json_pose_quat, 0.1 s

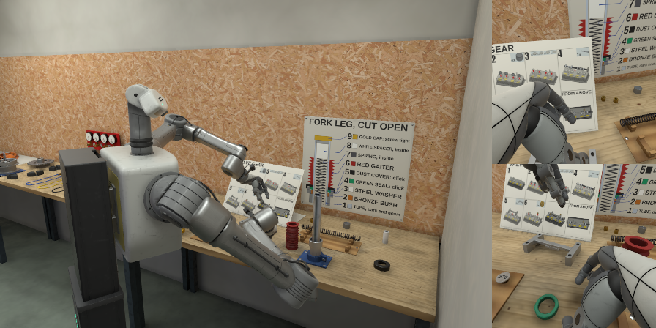R 534 108 55, -18 49 -85, 94 35 0, 34, tips 14 16 125, 16 86 126, 7 47 80, -11 43 72. L 663 240 173, 29 -41 -87, -82 -58 1, 31, tips 13 -18 134, 17 -83 135, 6 -47 80, -11 -44 71. Base. Camera -209 -1008 741, 51 82 -26, 85 -53 0
{"right": {"position": [0.534, 0.108, 0.055], "rotation": [0.221, -0.550, -0.790, -0.156], "gripper": 0.034, "thumb": [0.014, 0.016, 0.125], "index": [0.016, 0.086, 0.126], "middle": [0.007, 0.047, 0.080], "ring": [-0.011, 0.043, 0.072]}, "left": {"position": [0.663, 0.240, 0.173], "rotation": [0.121, 0.858, -0.443, 0.229], "gripper": 0.031, "thumb": [0.013, -0.018, 0.134], "index": [0.017, -0.083, 0.135], "middle": [0.006, -0.047, 0.080], "ring": [-0.011, -0.044, 0.071]}, "base": [0.000, 0.000, 0.000]}

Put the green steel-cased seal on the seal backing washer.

{"right": {"position": [0.533, 0.111, 0.052], "rotation": [0.221, -0.551, -0.789, -0.157], "index": [0.016, 0.085, 0.126]}, "left": {"ring": [-0.011, -0.043, 0.071]}}
